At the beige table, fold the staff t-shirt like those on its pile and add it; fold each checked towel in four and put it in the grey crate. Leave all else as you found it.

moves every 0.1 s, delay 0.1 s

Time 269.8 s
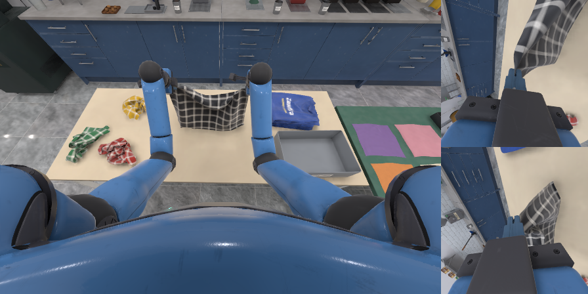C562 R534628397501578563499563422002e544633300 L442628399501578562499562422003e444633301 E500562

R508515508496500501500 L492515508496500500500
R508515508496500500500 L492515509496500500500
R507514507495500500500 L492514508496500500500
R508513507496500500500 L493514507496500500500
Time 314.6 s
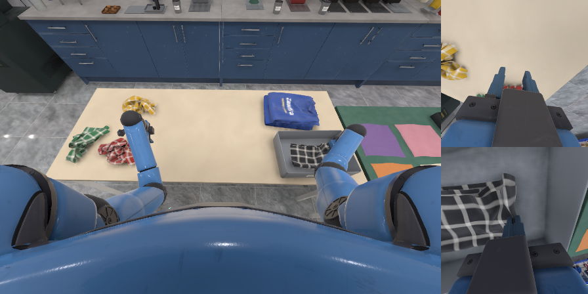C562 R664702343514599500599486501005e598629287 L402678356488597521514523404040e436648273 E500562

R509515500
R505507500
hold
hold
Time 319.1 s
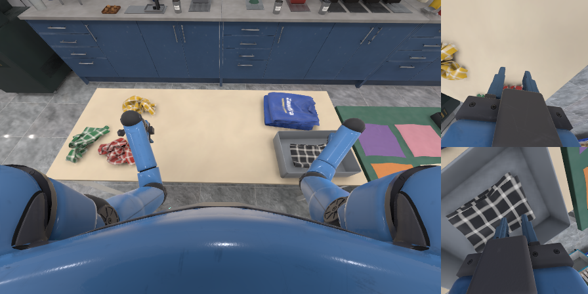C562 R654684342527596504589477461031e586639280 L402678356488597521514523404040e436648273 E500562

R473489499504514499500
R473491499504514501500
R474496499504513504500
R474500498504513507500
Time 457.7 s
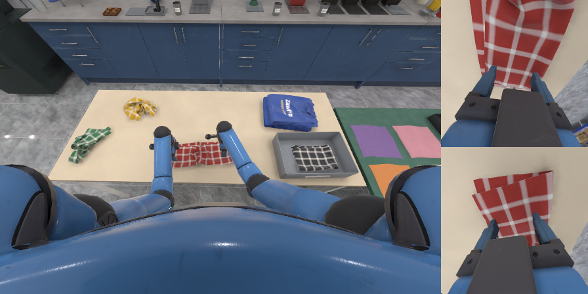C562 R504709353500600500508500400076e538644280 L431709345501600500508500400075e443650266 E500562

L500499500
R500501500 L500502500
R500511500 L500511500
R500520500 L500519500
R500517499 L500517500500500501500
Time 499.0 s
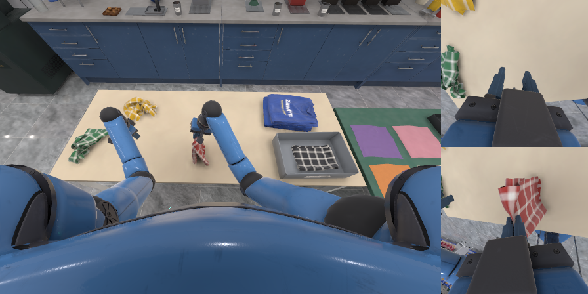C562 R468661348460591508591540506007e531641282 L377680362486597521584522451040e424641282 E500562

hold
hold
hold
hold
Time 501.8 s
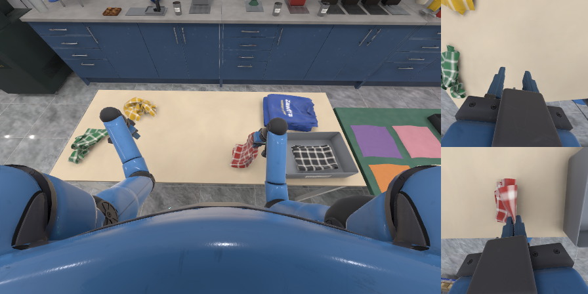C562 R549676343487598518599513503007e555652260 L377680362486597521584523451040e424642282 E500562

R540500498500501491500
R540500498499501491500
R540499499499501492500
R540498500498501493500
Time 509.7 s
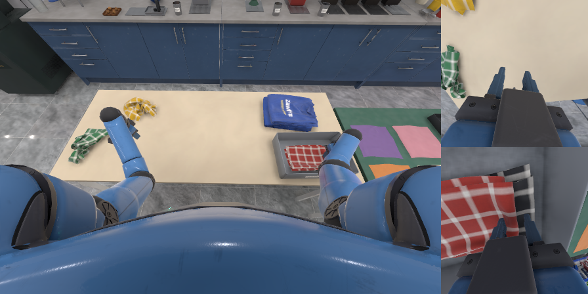C562 R667707341519598499598481502041e601626289 L377680362486597521584523451040e424642282 E500562

R515497497500500494500
R509498499500500496500
R502499500
R500499500
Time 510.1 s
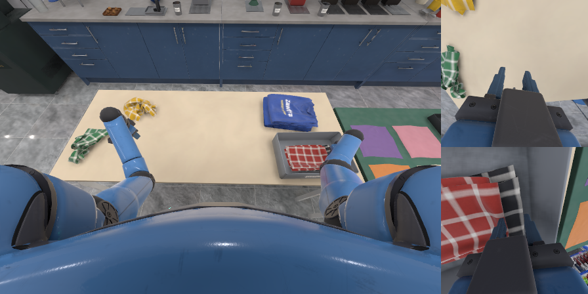C562 R672707341526597499597474502041e602626289 L377680362486597521584523451040e424642282 E500562

hold
hold
hold
R499492500
R497483500
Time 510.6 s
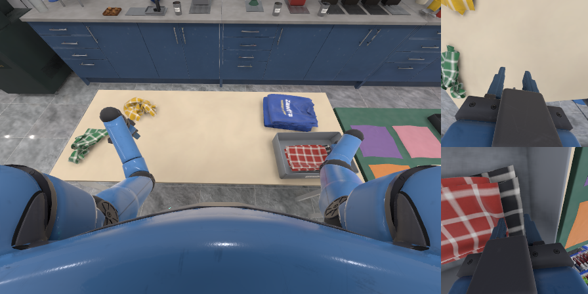C562 R672706340526597499597474502041e602626289 L377680362486597521584523451040e424642282 E500562

R496473500500500501500
R494467499500500502500
R485471495501501502500
R475479491502501502500
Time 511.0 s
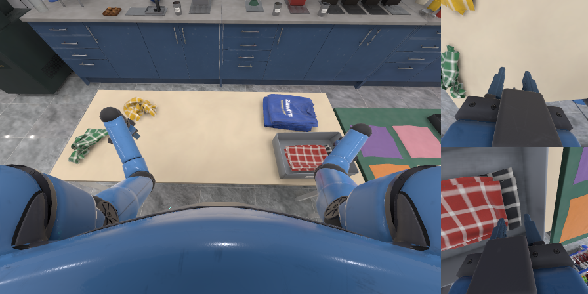C562 R670694340525597500597475501041e598630286 L377680362486597521584523451040e424642282 E500562

R470483489502501503500
R469484488502501503500
R469484488502501503500
R469485488502501503500
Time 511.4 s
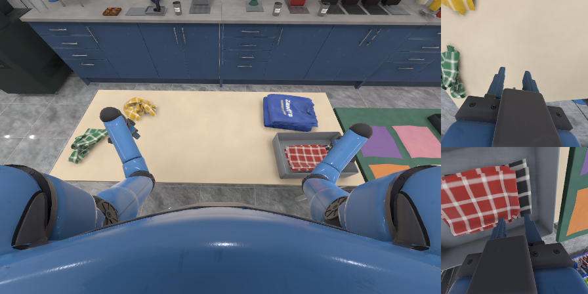C562 R657686335521598503598479499041e589639279 L377680362486597521584523451040e424642282 E500562

R475488490501501503500
R482492493501501502500
R491496497
R497499499500500501500
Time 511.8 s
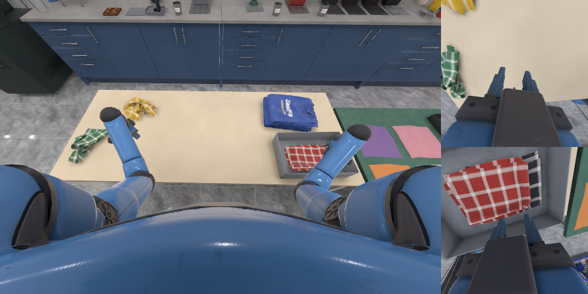C562 R647681332519598505598482497041e583643273 L377680362486597521584523451040e424642282 E500562

hold
hold
R489499500501503501509 L510501503500498499530
R475498500502507503500 L521501506500495498500
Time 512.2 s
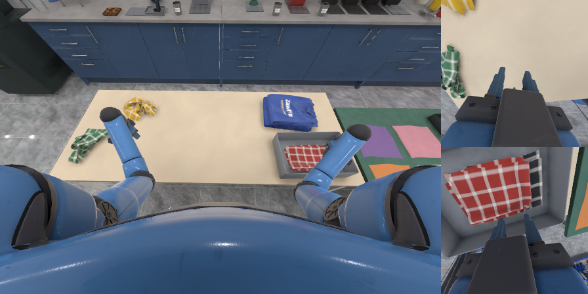C562 R646681331518598505598483497041e582644273 L378680362486597521585522452040e424641282 E500562

R461498500504510504500 L532502510500492496500
R451498501505513505500 L540503513500490495500
R446498501505514506500 L544503513500490495500
R446498501505514506500 L544503513500490495500
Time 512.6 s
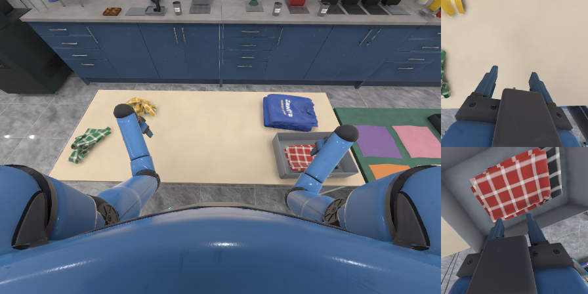C562 R627680332512599509597490479050e574647268 L393681367489598520591517463070e429642284 E500562

R446498501506514506500 L544503514500489494500
R446497502506515506500 L544503514500489494500
R446497501505515507500 L544502514500489495500
R446498501505514507500 L544502514500489495500
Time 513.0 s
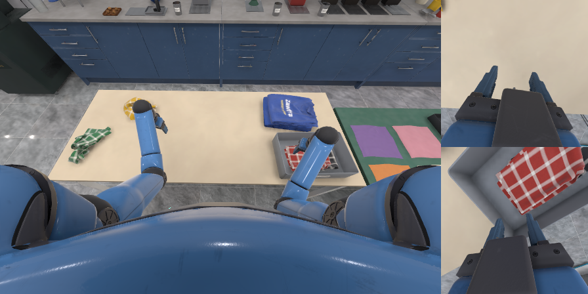C562 R603679332507599515591500457050e564651260 L413682373494598518597510479070e435642286 E500562

R446498502506514506500 L544503514500489494500
R447497502506514506500 L543503513500490494500
R457497501504511506500 L535502511500492496500
R470498501503508504500 L525501508500494497500
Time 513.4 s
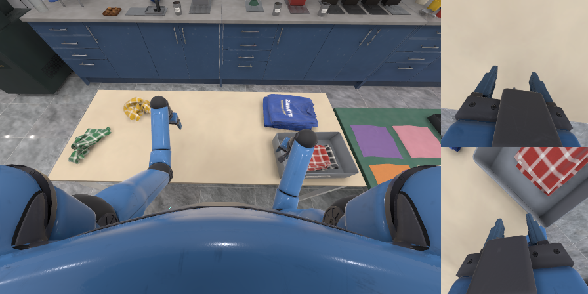C562 R580677333502598522579512440050e557653251 L432684379499599517600502495070e441640290 E500562

R485499501502504502500 L513500504
R495500500
hold
R500500500
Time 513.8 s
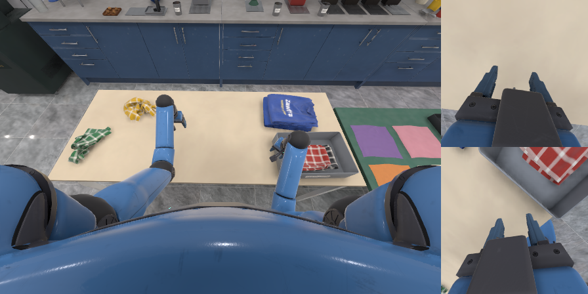C562 R574677333501597524576515436050e555653248 L437684381500599517600500499070e443639292 E500562

hold
hold
hold
L499499499
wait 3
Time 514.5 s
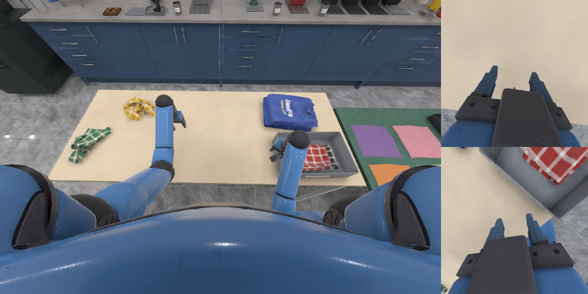C562 R574677333501597524576515436050e555653248 L436684381500599517600500499070e443639292 E500562

B501503500
B503510500
B506520499
B510531499
B513541499
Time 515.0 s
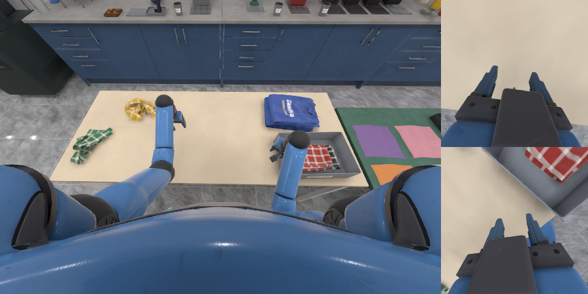C562 R573678333500597524576516436050e553653249 L436683381499599517600501499070e441639293 E500562

B516548498
L497502501 B517554498
B518558498
B519560498
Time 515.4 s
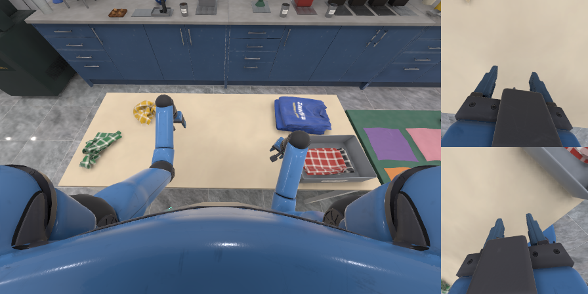C562 R574677333501597524576515436050e555653248 L437684381500599517600500499070e443639292 E500562

B520560498
B519559498
B518555498
B516550498
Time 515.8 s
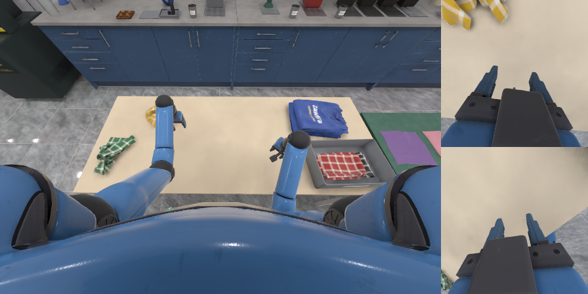C562 R574677333501597524576515436050e555653248 L437684381500599517600500499070e443639292 E500562

B514543499
B511534499
B507524499
B504514499
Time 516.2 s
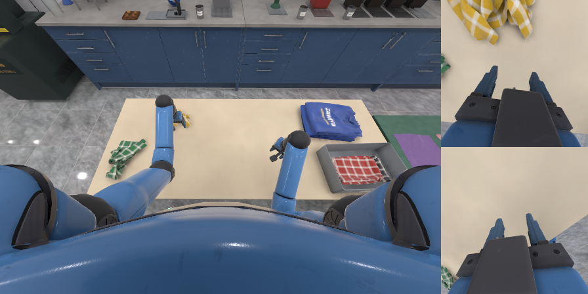C563 R575677333501597524576515436050e557653248 L437684380500599517600500499070e444639292 E500562

hold
hold
hold
hold
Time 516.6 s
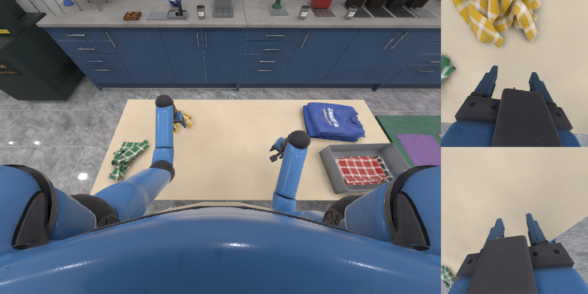C562 R574677333501597524576515436050e556653248 L437684381500599517600500499070e443639292 E500562

hold
hold
hold
hold
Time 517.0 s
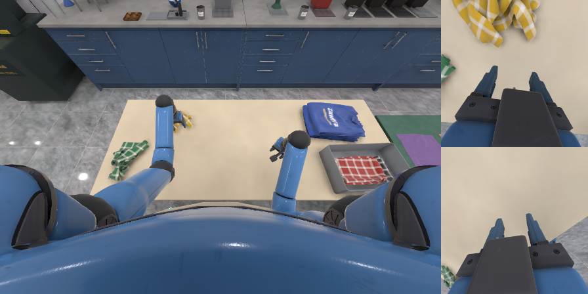C562 R574677333501597524576515436050e556653248 L437684381500599517600500499070e443639292 E500562

hold
L503502502500497500475
L504505506501493499500
L506507510501490499500
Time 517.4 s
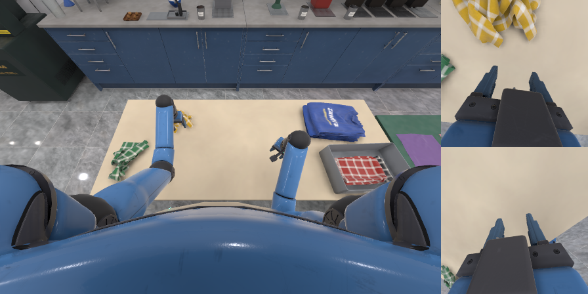C562 R574677333501597524576515436050e555653248 L437684381500599517600500501070e443639292 E500562

L508510512501487499500
L509511512502486499500
L509510512502486499500
L510509512502486499500
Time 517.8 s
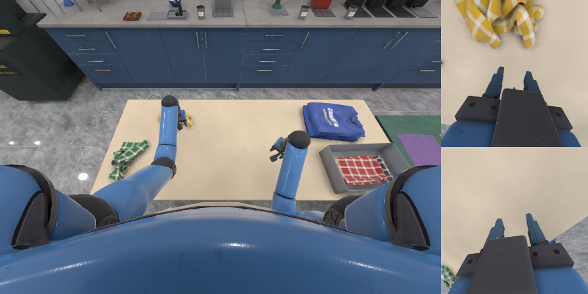C562 R574677333501597524576515436050e555653248 L440689386498598519598498519045e445637295 E500562

L509510512502486499500
L508511512502486499500
L509511512502486499500
L509511512501486499500
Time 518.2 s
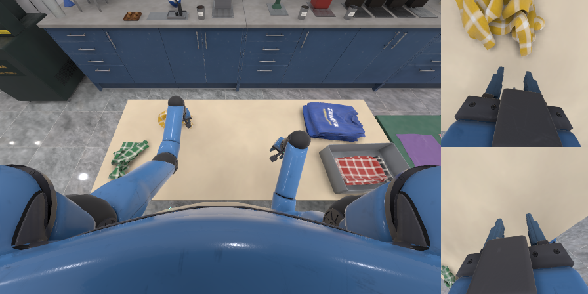C562 R574677333501597524576515436050e555653248 L444693392495598520591496540045e447634300 E500562

L509509512501486498500
L507507510502489499500
L505505506501492500500
L503503503
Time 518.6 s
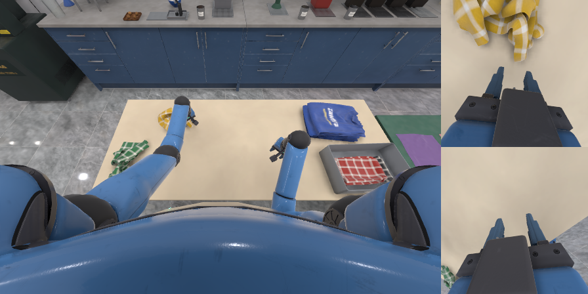C562 R574677333501597524576515436050e555653248 L448698397492597521581494558045e449629305 E500562

hold
hold
hold
L497495505498496500491
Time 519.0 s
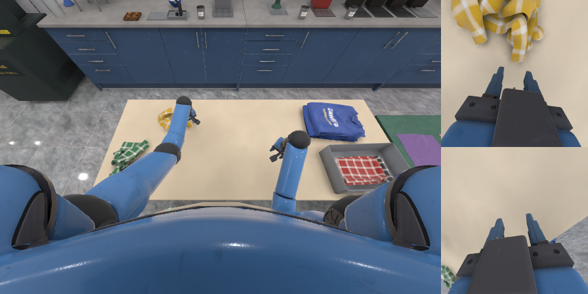C562 R574677333501597524576515436050e555653248 L449699398492597521579494561045e450628307 E500562

L494490510495492500500
L493488512494490501500
L494489511495491501500
L496492506497495500500
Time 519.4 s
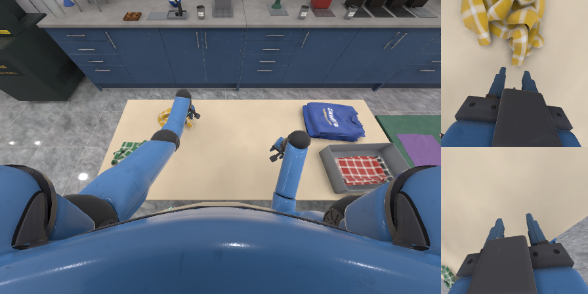C562 R574677333501597524576515436050e555653248 L446695402489599513571499570036e449619315 E500562

hold
hold
hold
hold
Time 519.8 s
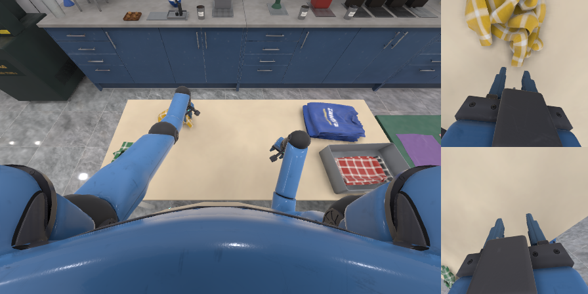C562 R574677333501597524576515436050e555653248 L446694403489599511570500572036e449613320 E500562

hold
hold
hold
R500502500 L500502500e501501501
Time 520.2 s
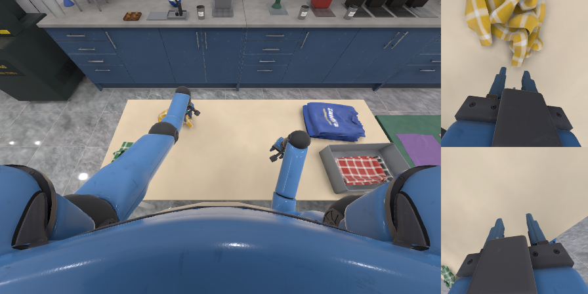C562 R574677333501597524576515436050e555653248 L446694402489599511570500572036e449613319 E500562

R500508499e500509500 L500508500e501508501
R500516499e500517500 L500516500e501516500
R500522500e500521499 L500523500e501519501
R500525501e500521499 L500525501e501517503
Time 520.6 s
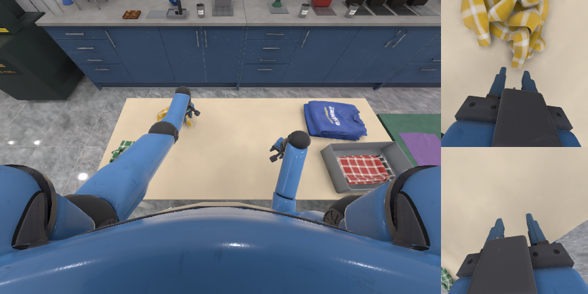C562 R574678333501597524576515436050e555652248 L446694403489599511570500572036e449612320 E500562

R500524500e500521499 L500523500e501518502
R500518500e500520501 L500518499e500522499
R500509499e501516502 L500509500e500521497
hold
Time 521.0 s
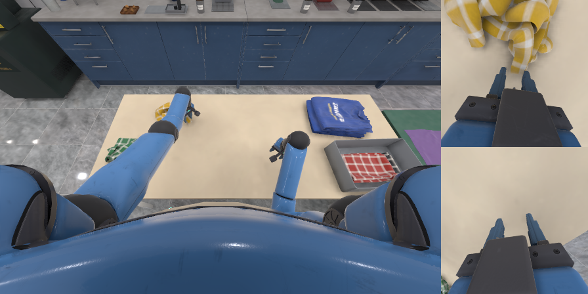C562 R574678333501597524576515436050e555652247 L446694403489599511570500572036e449611320 E500562

R500500500
L500500499
hold
hold
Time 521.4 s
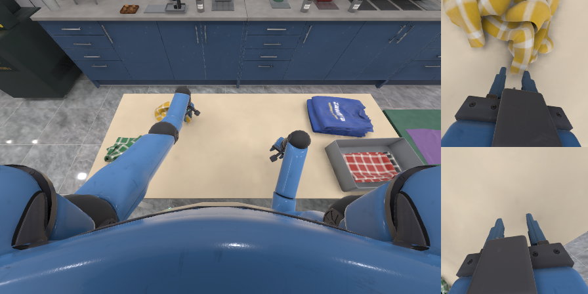C562 R574677333501597524576515436050e555653248 L446694403489599511570500572036e449613320 E500562

hold
R500502500 L500502500e500501501
R500508499e500508500 L500508500e500508501
R500514499e500515500 L500514500e500515500
R500516500e500517500 L500516500e500517500
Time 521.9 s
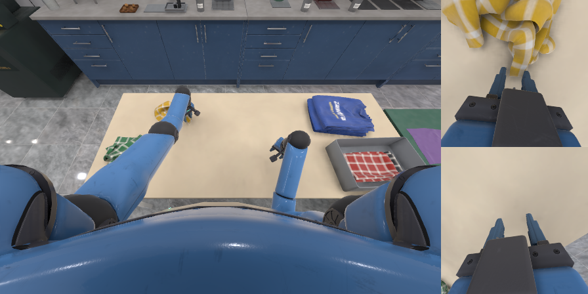C562 R574678333501597524576515436050e555652248 L446694403489599511570500572036e449612320 E500562

R500512501e500513501 L500512500e500513500
hold
hold
hold
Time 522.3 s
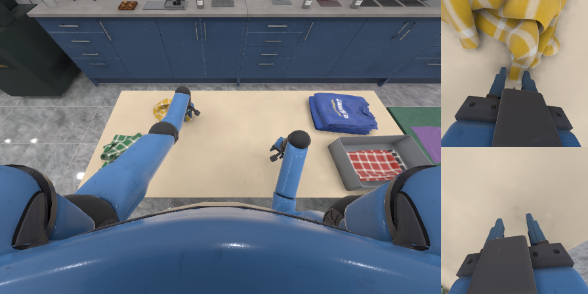C563 R574677333501597524576515436050e555653248 L446694402489599511570500572036e449613319 E500562

R500500499
hold
L500501500
L499504501
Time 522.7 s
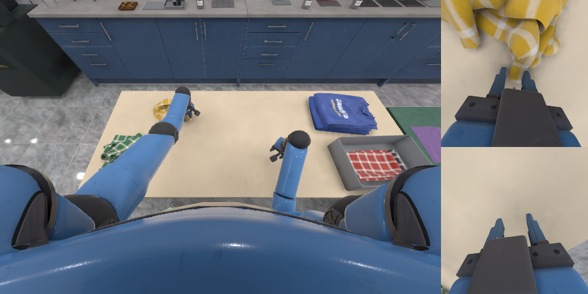C562 R574677333501597524576515436050e555653248 L446694403489599511570500572036e449613319 E500562

L499506501
hold
hold
hold
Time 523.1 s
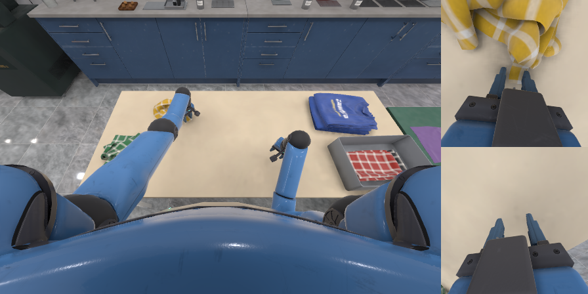C562 R574677333501597524576515436050e555653248 L445695403489599511570500572036e449611321 E500562

L500502500500500500497
hold
hold
L501502500
L501502500499499501497
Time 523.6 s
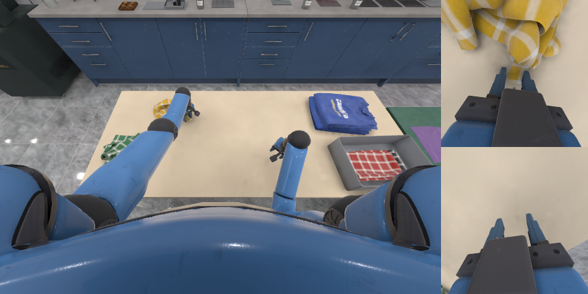C562 R574677333501597524576515436050e555653248 L445695403489599511570499572033e449610322 E500562

L501502500
L501502500500500500497
hold
L500502499500500500497
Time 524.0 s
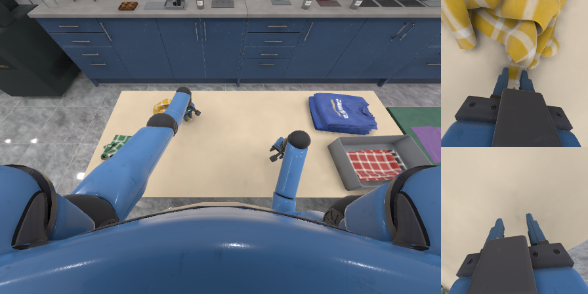C562 R574677333501597524576515436050e555653248 L446695404489599511569500572027e449607324 E500562

L501502500
L501502500499500500497
hold
L501502500500500501497e501492504
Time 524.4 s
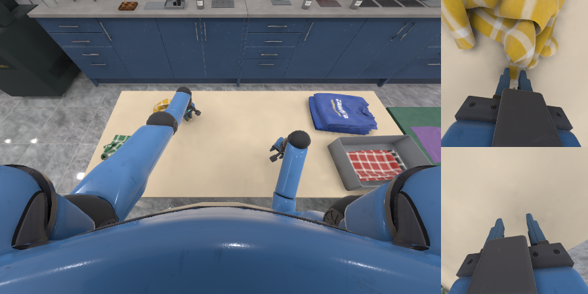C562 R574677333501597524576515436050e555653248 L446695404489599511569500572021e450604325 E500562

L501501499e501489506
L501501499500500500497e500500500
Le500514493
L501501499499500500497
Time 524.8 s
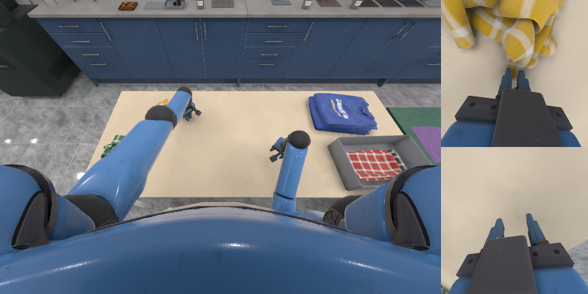C562 R574677333501597524576515436050e555653248 L447695404488599511569500572015e450601326 E500562

L501501499
L500501500500500500497
L500501500
L500501499500500500497
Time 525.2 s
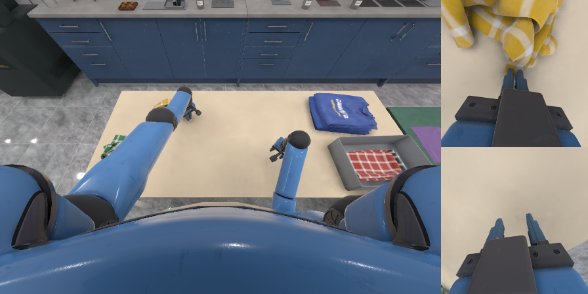C562 R574677333501597524576515436050e555653248 L447695404489599511569500572009e450602326 E500562

hold
L500501500500500500497
hold
hold
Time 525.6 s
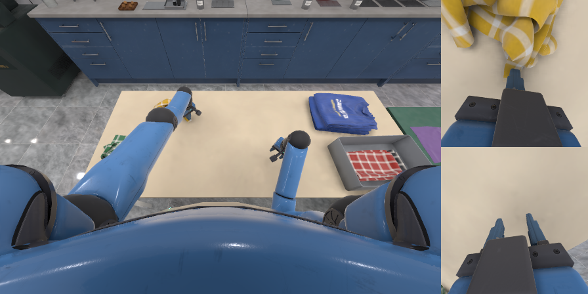C562 R574677333501597524576515436050e555653248 L447695404489599511569500572000e450602326 E500562

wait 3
L499494500499501500540e499517491
L499486498498501499540
L500481496498501498540
L501477496497501497540
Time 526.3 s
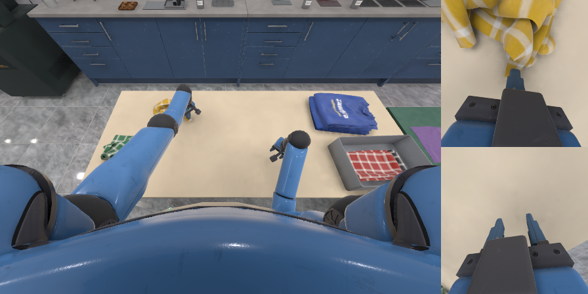C562 R574677333501597524576515436050e555653248 L447692404489599510570500572000e450609322 E500562

L501475495495501496540
L501482497497501497540
hold
L501500500499500499500
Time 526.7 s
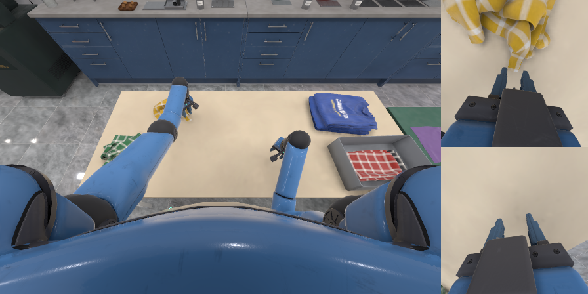C562 R574677333501597524576515436050e555653248 L447683402494600505571500570039e448612320 E500562

hold
L500499500
hold
hold
